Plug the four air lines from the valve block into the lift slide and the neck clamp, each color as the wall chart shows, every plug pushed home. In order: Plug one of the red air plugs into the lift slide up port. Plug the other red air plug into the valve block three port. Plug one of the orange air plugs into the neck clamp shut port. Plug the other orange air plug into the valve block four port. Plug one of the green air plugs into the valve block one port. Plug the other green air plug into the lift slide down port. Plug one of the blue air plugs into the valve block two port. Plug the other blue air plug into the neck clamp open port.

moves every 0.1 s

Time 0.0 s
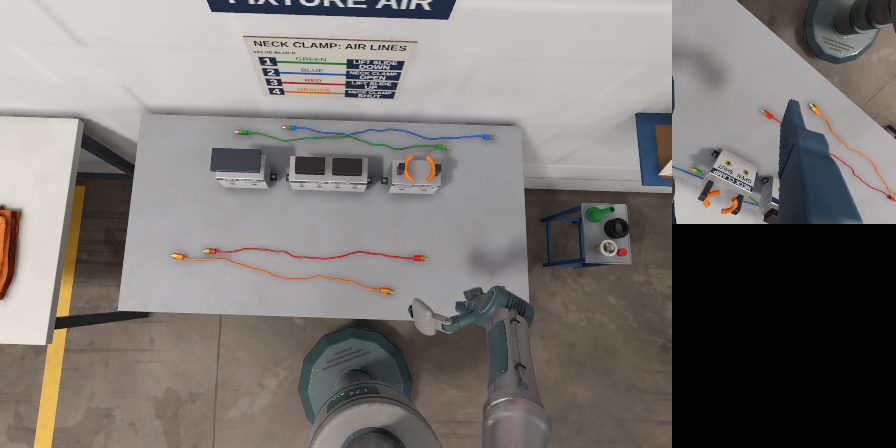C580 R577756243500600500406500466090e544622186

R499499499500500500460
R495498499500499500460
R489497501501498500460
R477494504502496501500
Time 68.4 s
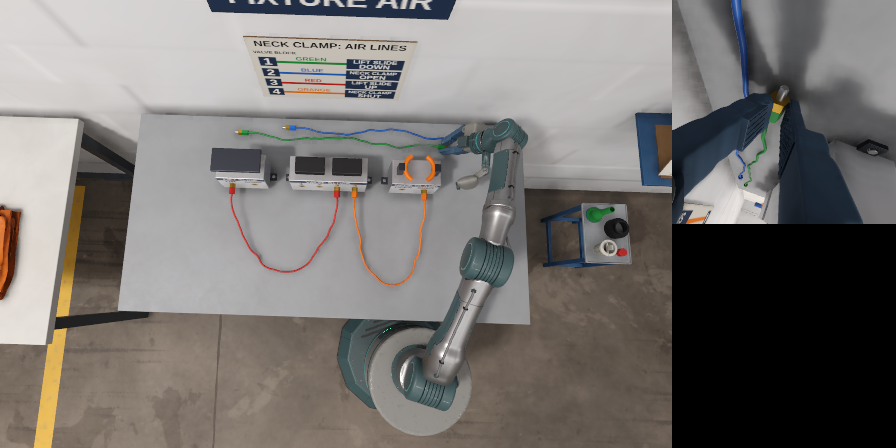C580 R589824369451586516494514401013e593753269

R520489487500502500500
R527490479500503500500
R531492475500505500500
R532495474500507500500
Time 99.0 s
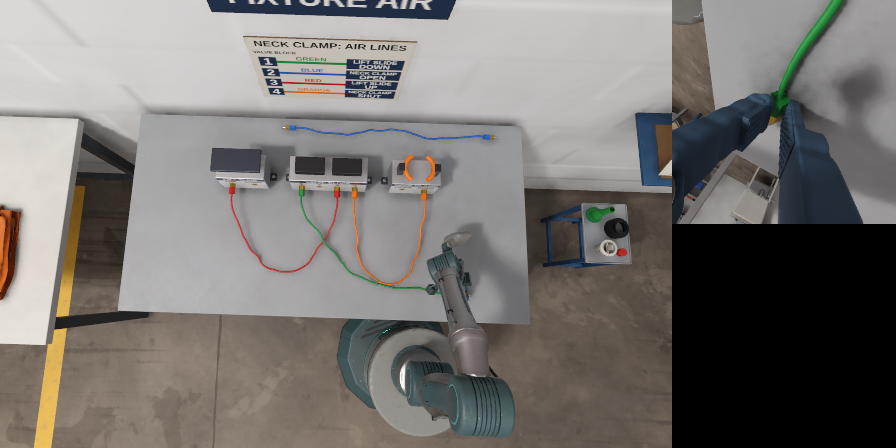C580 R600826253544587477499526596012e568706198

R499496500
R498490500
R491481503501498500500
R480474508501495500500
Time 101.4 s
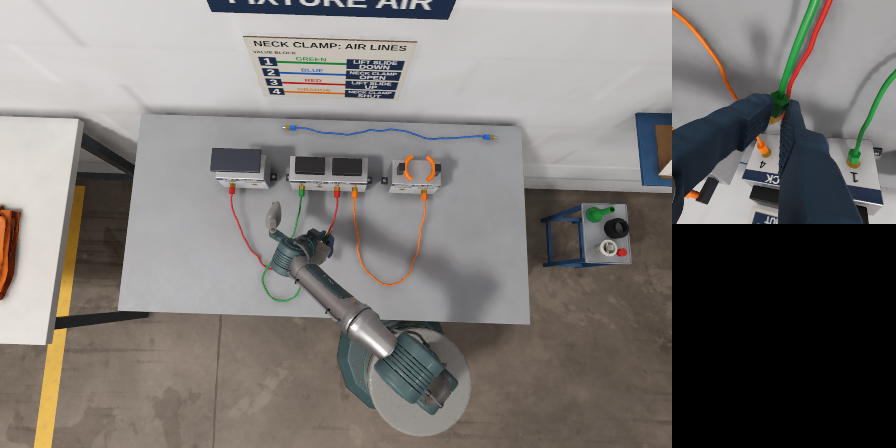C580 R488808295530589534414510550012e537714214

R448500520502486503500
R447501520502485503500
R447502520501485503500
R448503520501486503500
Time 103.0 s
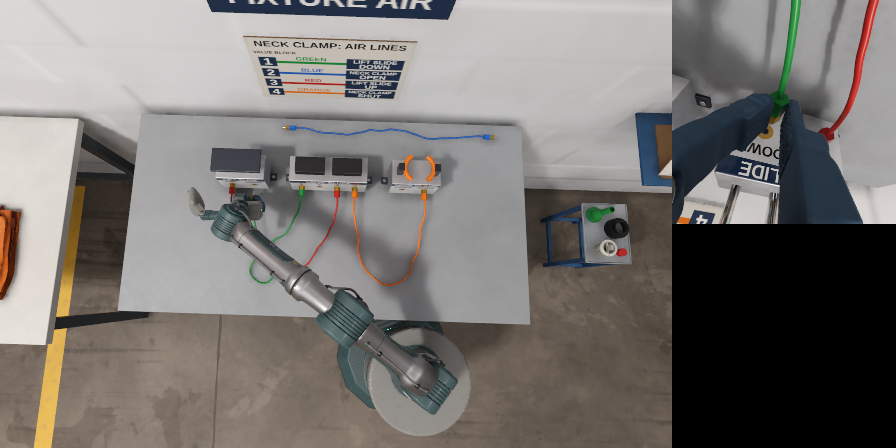C580 R431815323500590544400500499012e506743236

hold
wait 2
R503498500
hold
hold
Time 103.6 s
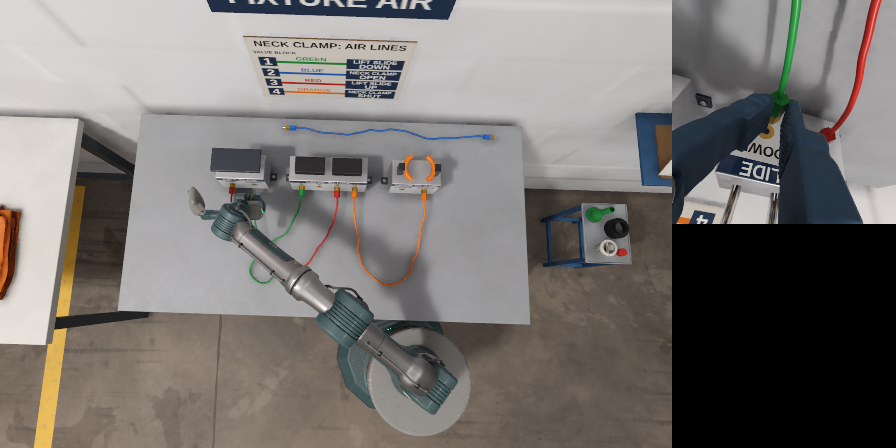C580 R432815323500590544400500499012e506743236

hold
R501499503500499500500
R501499507500497500500
R502499510
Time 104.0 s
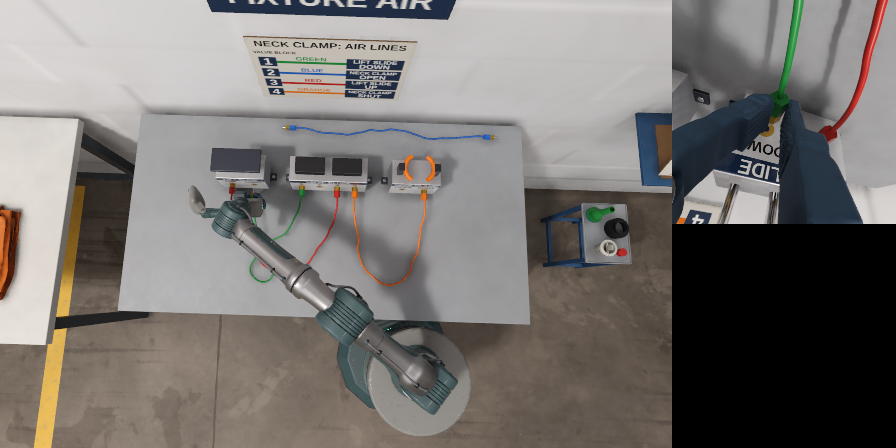C580 R432815325499590544400501497012e506743237

R502499509
R502499508
R501498506501500501500
R501498506
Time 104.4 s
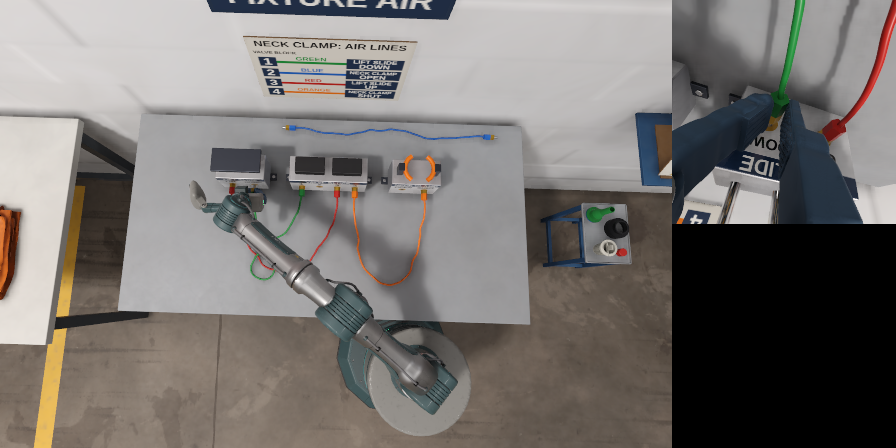C580 R432815329498590544400500497012e505745239

R502498507
R502498510
R502498512
R502498511
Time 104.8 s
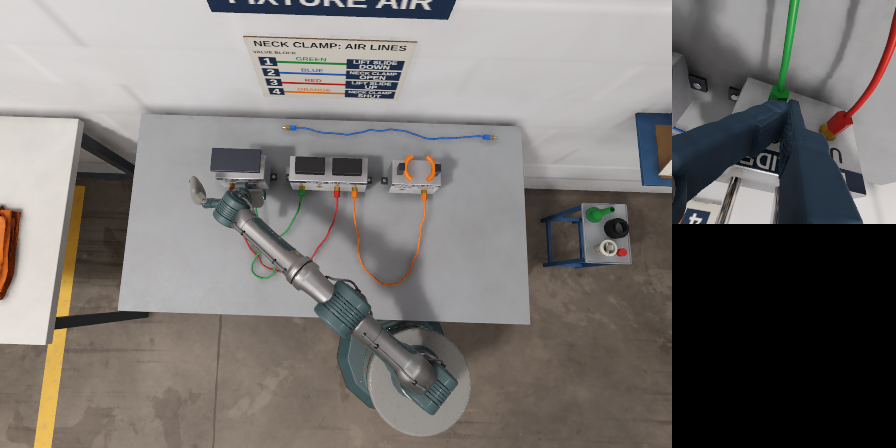C580 R432814332498590544400500497000e505748241

R502500508
R502500506
hold
hold
R501499500500500500500
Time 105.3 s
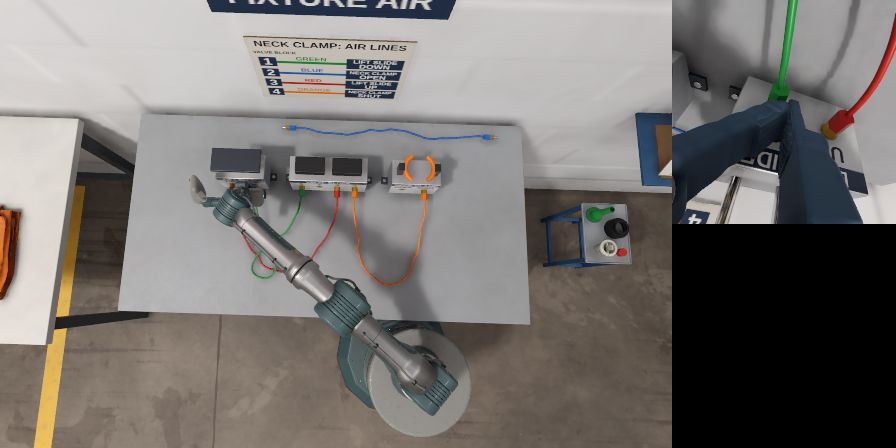C580 R432814332498590544400500497000e504749242

hold
hold
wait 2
R502497499500500500528
R502495496
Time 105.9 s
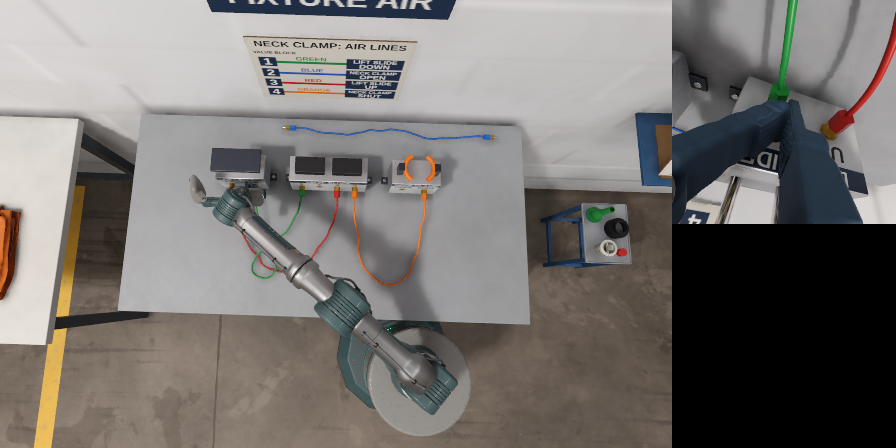C580 R432814332499590543400500497000e505749242

R502490490
R501485485
R501483483
R501484483
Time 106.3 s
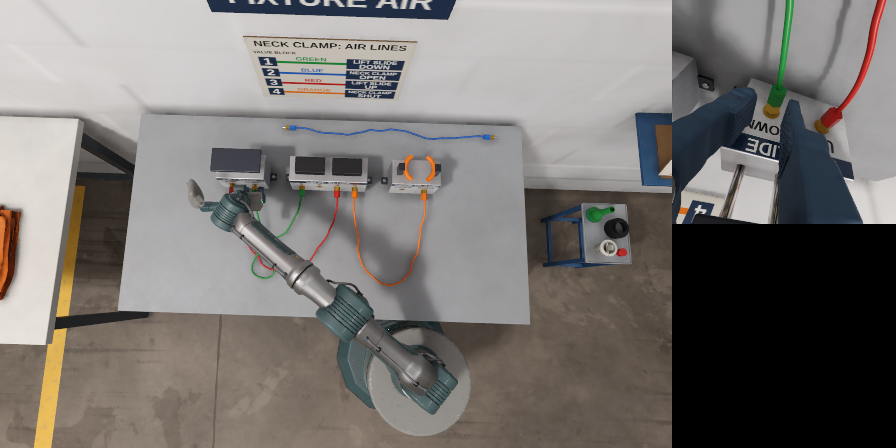C580 R432810327499590543400500497028e506744238

R501486485
R501488487
R502491491
R501494495
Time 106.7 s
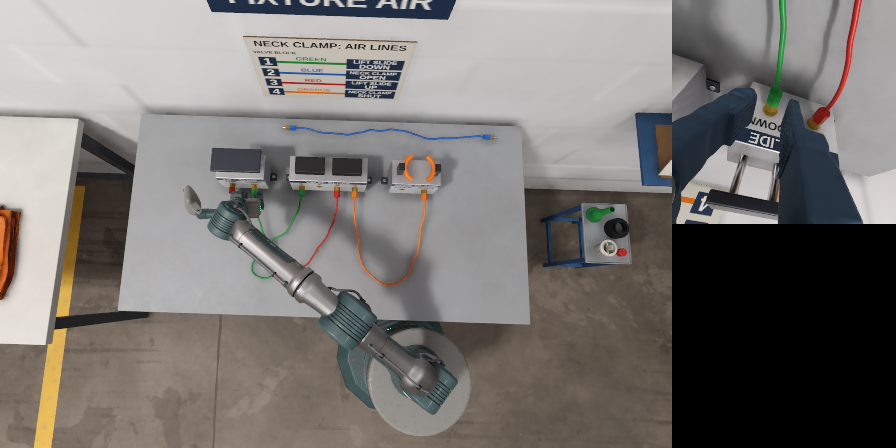C580 R432805322499590544400500497028e507740235

R501497498
hold
hold
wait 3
R501498498
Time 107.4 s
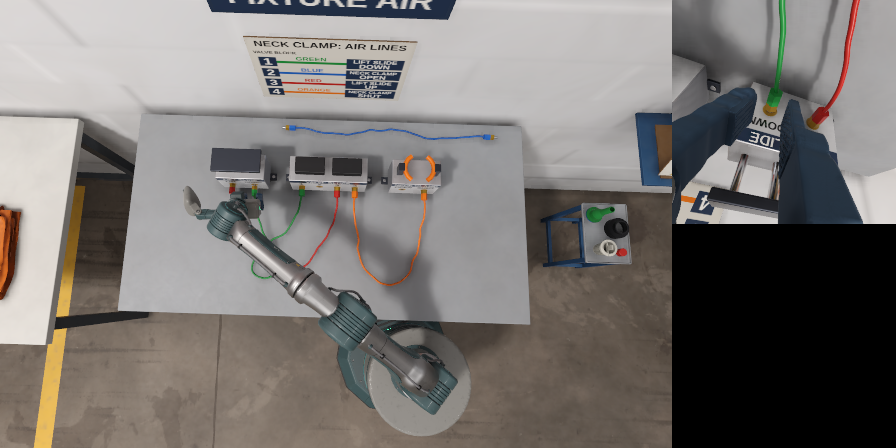C580 R432805322499590543400500497028e507740234

hold
hold
hold
R501502504503500500500
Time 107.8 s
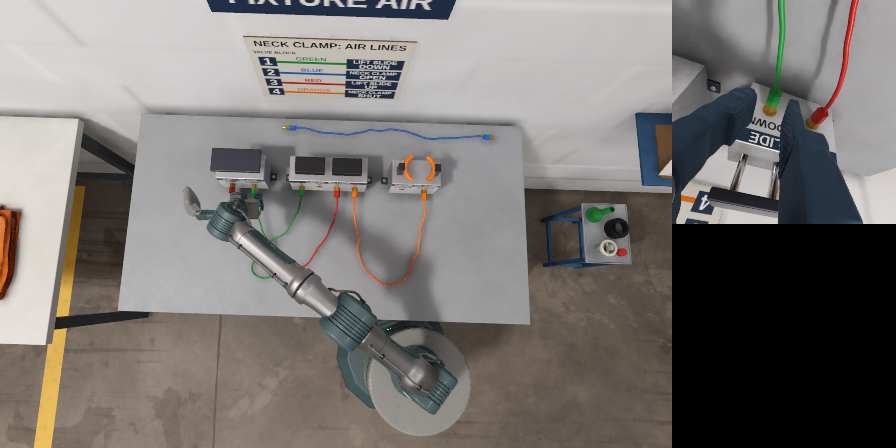C580 R432804322499590544400500497028e507740234

R501507509505501500500
R501513513507501500500
R501517516509501500500
R501518515
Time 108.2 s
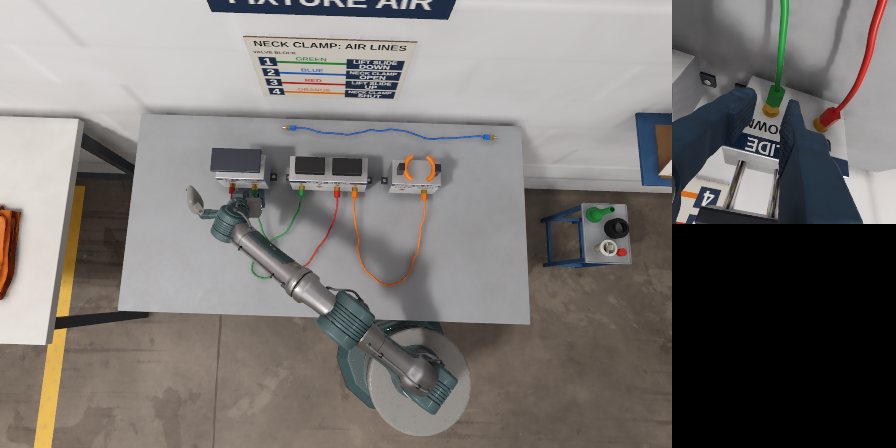C580 R431811328500585553400501498028e506741235

R501516512503500500500
R501510508
R502505504
R502501502
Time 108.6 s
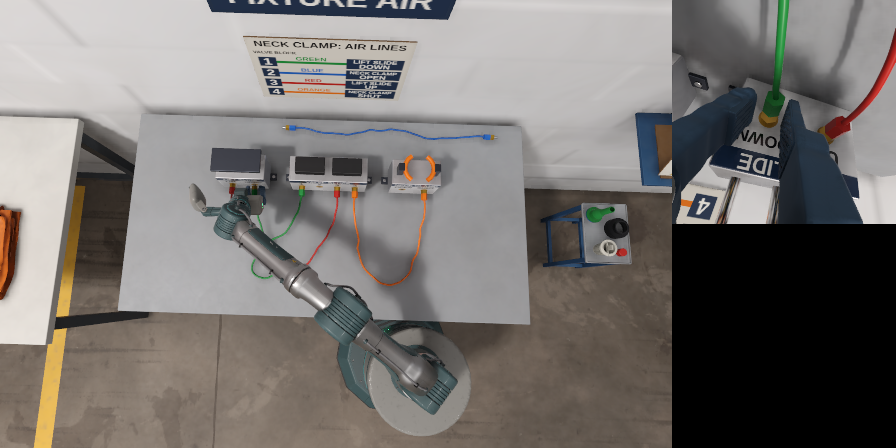C580 R431816331500584554400501498028e505744237

hold
hold
R501498499
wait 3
R501498499
hold
R502498498
hold
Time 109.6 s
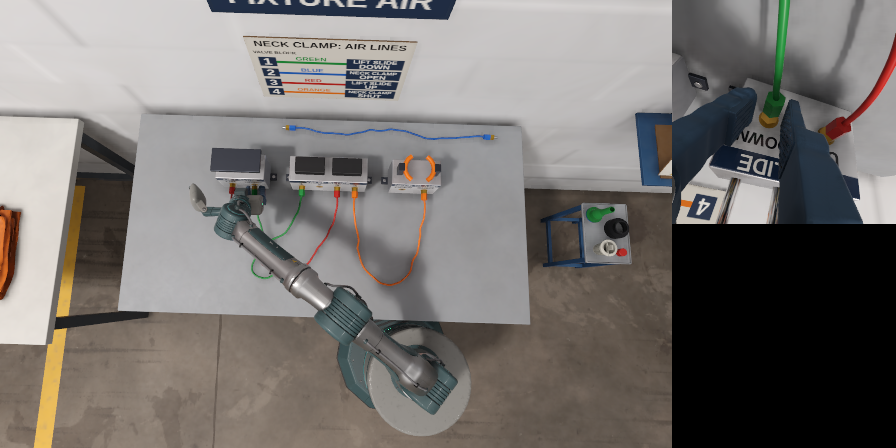C580 R431816331500584554400501498028e505744237

hold
hold
R501499500500500500472
hold
hold
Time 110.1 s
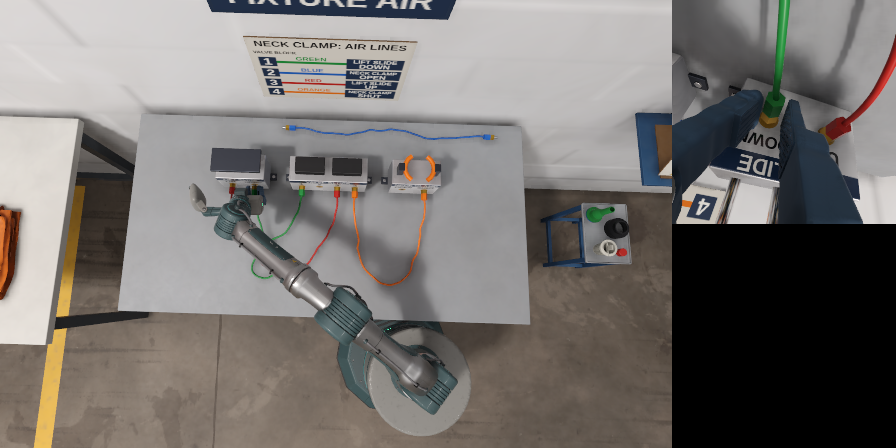C580 R431816331500584554400501498016e505744237

hold
hold
hold
R501497499
R501493497
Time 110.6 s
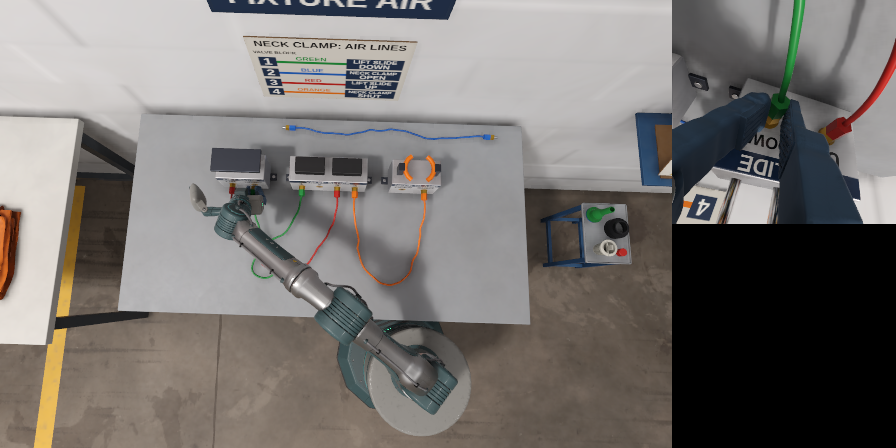C580 R431816331500584554400501498015e505744237

R501487493
R500480485
R500476475
R500483464499501501500
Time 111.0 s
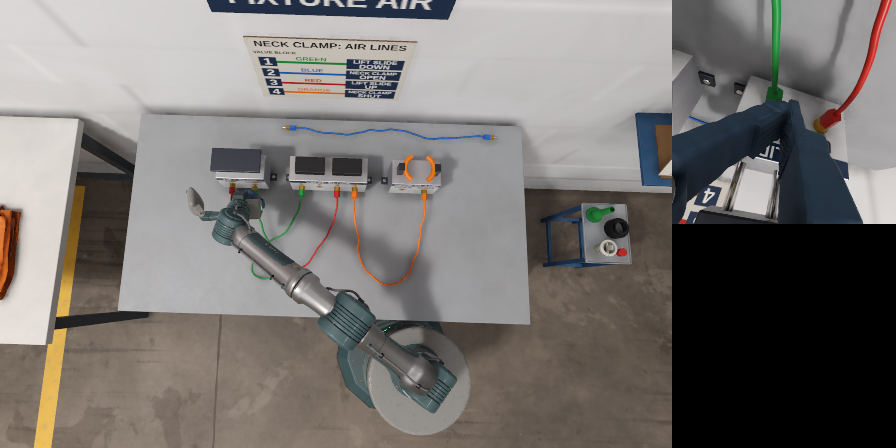C580 R431809325499584555400500498000e507740234

R501502467
R502515488
hold
hold
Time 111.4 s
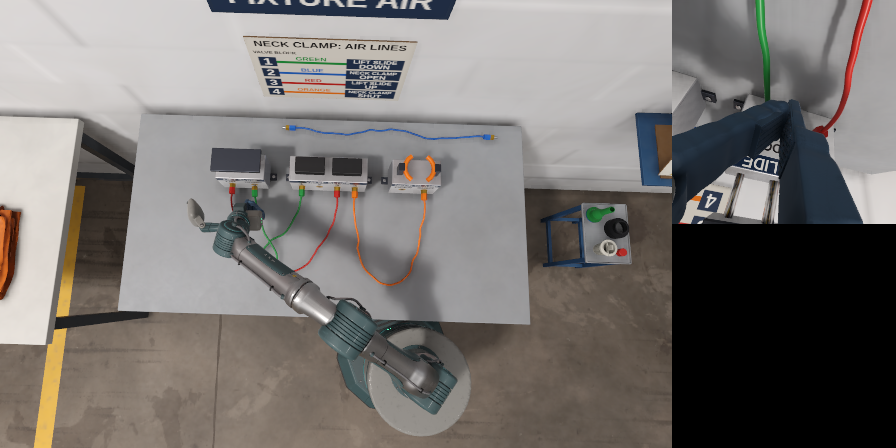C580 R431813319499584554400500499000e508737230

hold
R501498499500500500524
hold
hold
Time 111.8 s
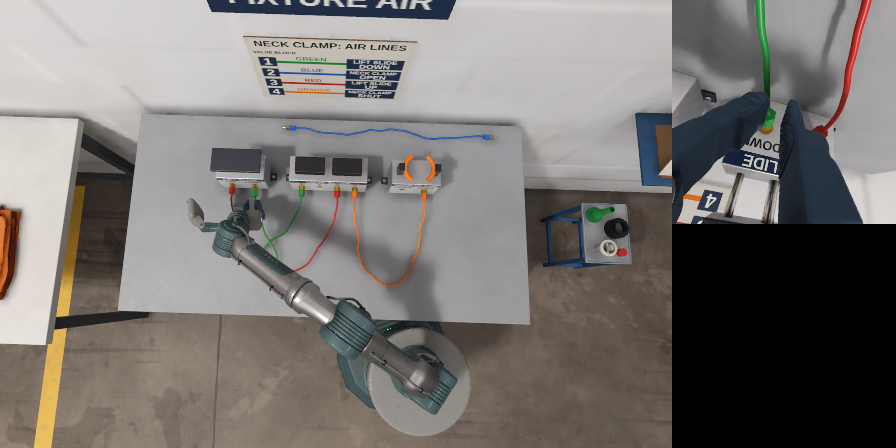C580 R431813319499584554400500499024e508737230

hold
hold
R501495497
R500489493
R500479486
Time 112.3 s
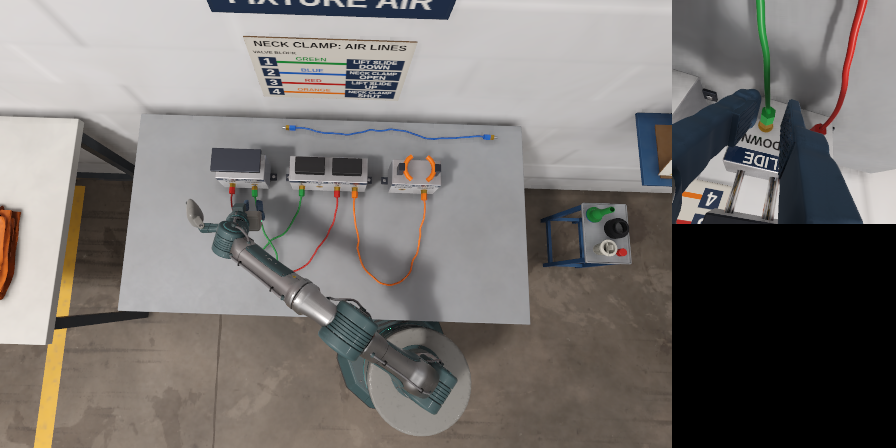C580 R431811318499584554400500499024e508736229

R501471480
R501465474
R501463470
R501464468
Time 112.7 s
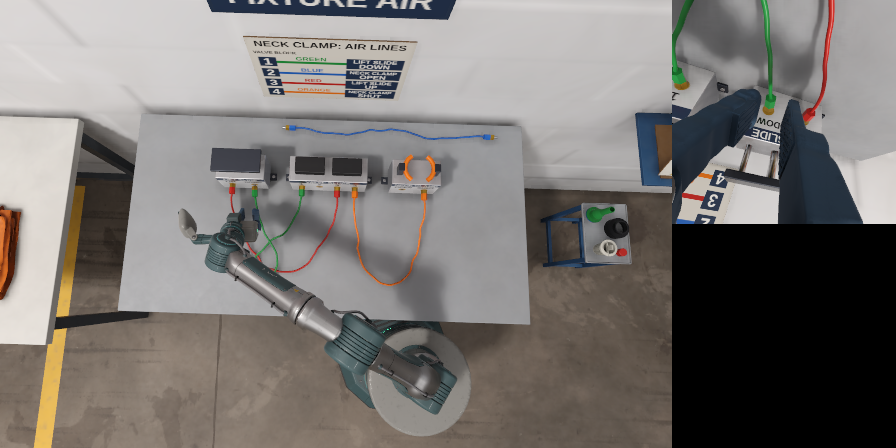C580 R431797308499584554400500499024e512729222

R500467467
R500472471
R500477475
R501484483
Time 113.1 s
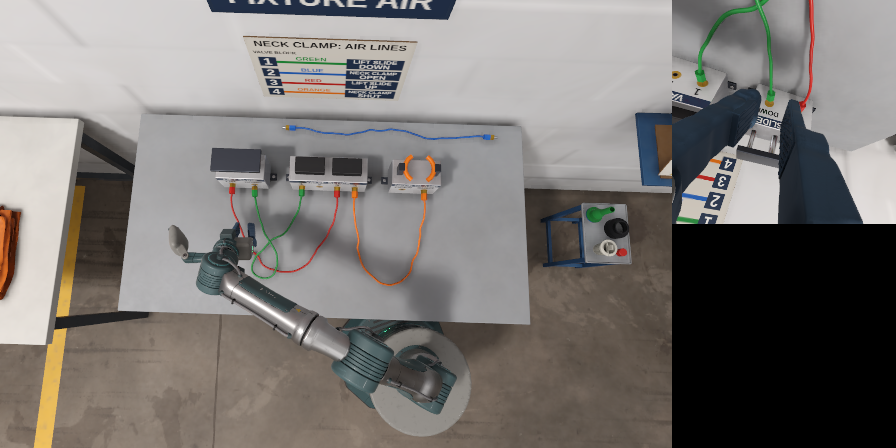C580 R431786295499584554400500499024e515724215

R501489489
R501494495
hold
hold
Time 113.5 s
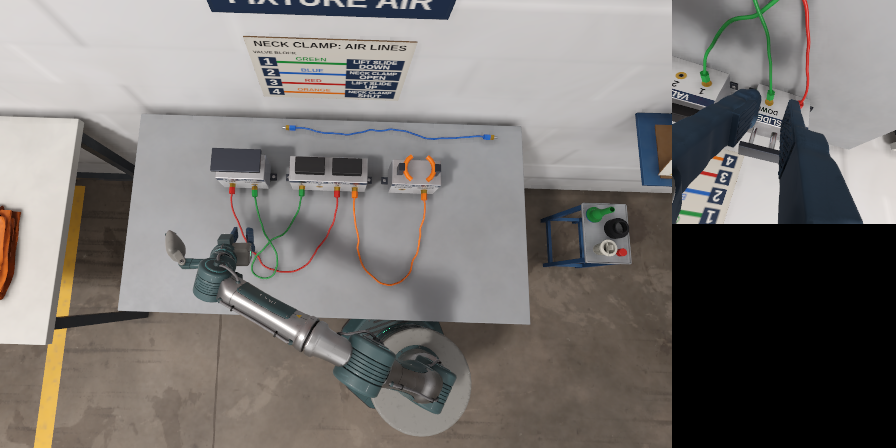C580 R431783292499584554400500499024e516723214

R502499499
B499505500
B497514500
B495525500
